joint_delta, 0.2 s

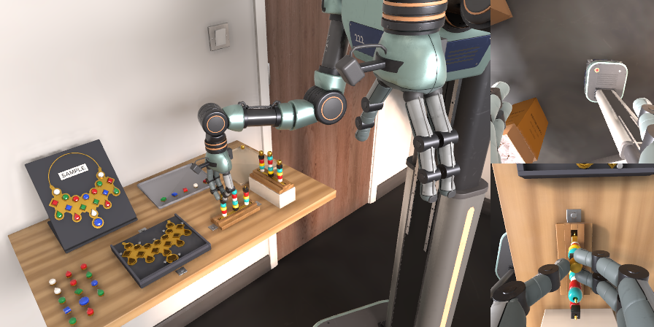R joints 7 -5 92 -5 -99 67, 457 -206 97, 0 0 -100, 39 -92 0, 3, tips 0 -10 145, 12 10 147, -12 10 146. L joints 16 99 129 -73 97 -52, 349 385 495, 0 0 -100, 0 -100 0, 126, tips 0 75 145, 12 -74 147, -12 -74 147. Torso joints 896. Base. Camera 630 745 739, -22 -84 -49, -95 29 -8

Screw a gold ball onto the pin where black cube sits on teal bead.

R503501496501502785497t500507497i500494498m500495498 L501499500499501500500 B500500500
